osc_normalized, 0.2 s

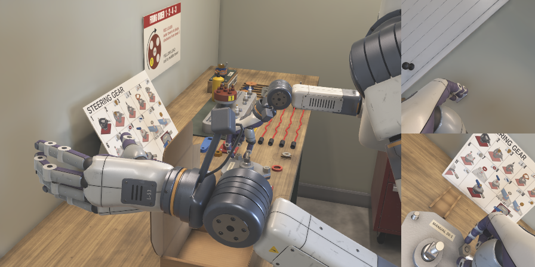R 530 -289 107, -1 -1 -100, 96 27 -1, 14, tips 15 27 124, 15 67 126, 7 43 72, -10 41 64, -22 39 56. L 399 466 458, 91 -40 3, -40 -91 -9, 96, tips 15 12 123, 21 -106 124, 4 -106 125, -13 -107 122, -28 -104 102. Base. Camera -19 886 725, 46 -79 -39, -86 -51 2

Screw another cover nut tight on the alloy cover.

[-0.001, 0.003, 0.001, -0.003, -0.002, 0.564, 0.71, 0.000, 0.000, 0.000, 0.000, 0.000, 0.000, -0.003, -0.003, 0.009, 0.000, 0.001, 0.008, -0.002, 0.001, 0.009, 0.000, 0.000, 0.000, 0.000, 0.000, 0.000, -1.00, 0.000, 0.000, 0.000, 0.000, 0.000, 0.000, 0.000, 0.000, 0.000, 0.000, 0.000, 0.000, 0.000, 0.000, 0.000, 0.000, 0.000, 0.000]
